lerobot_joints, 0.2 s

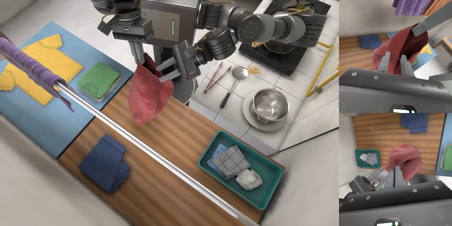R joints 155 -3 -107 75 -70 49 8, 477 43 1226, 35 18 -92, -16 -95 -25, 2. L joints 134 52 -96 121 -36 19 -47, 475 111 1169, 35 -80 -49, -86 -48 16, 30. Torso joints 578. Base. Camera 841 224 1751, -37 -9 -93, -22 98 -1
{"right_j1.pos": 154.6, "right_j2.pos": -3.2, "right_j3.pos": -107.1, "right_j4.pos": 74.6, "right_j5.pos": -69.9, "right_j6.pos": 49.0, "right_j7.pos": 8.2, "right_grip.pos": 2, "left_j1.pos": 133.5, "left_j2.pos": 51.8, "left_j3.pos": -96.3, "left_j4.pos": 121.4, "left_j5.pos": -35.5, "left_j6.pos": 19.1, "left_j7.pos": -46.7, "left_grip.pos": 27, "t1.pos": 577.9, "forward.pos": 0.0, "left.pos": 0.0, "turn_left.pos": 0.0}

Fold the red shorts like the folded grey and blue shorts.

{"right_j1.pos": 154.7, "right_j2.pos": -3.2, "right_j3.pos": -107.1, "right_j4.pos": 74.5, "right_j5.pos": -69.9, "right_j6.pos": 49.0, "right_j7.pos": 8.3, "right_grip.pos": 0, "left_j1.pos": 133.5, "left_j2.pos": 51.8, "left_j3.pos": -96.3, "left_j4.pos": 121.5, "left_j5.pos": -35.5, "left_j6.pos": 19.0, "left_j7.pos": -46.7, "left_grip.pos": 27, "t1.pos": 577.9, "forward.pos": 0.1, "left.pos": 0.0, "turn_left.pos": 0.0}
